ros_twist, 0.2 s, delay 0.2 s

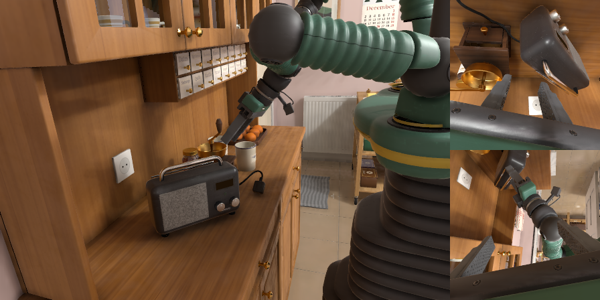R 430 -69 1324, 17 85 -49, -95 1 -30, 110. L 533 116 1076, 61 16 -77, -3 98 18, 48. Base. Camera 143 913 1353, 43 -84 -33, -90 -44 -6

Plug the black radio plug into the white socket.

right_twist: {linear: {x: 0.000, y: 0.000, z: 0.000}, angular: {x: 0.00, y: 0.00, z: 0.00}}
right_gripper: {position: 0.110}
left_twist: {linear: {x: -0.053, y: -0.104, z: -0.095}, angular: {x: 0.21, y: 0.34, z: -1.04}}
left_gripper: {position: 0.052}
cmd_vel: {linear: {x: 0.000, y: 0.000}, angular: {z: 0.00}}
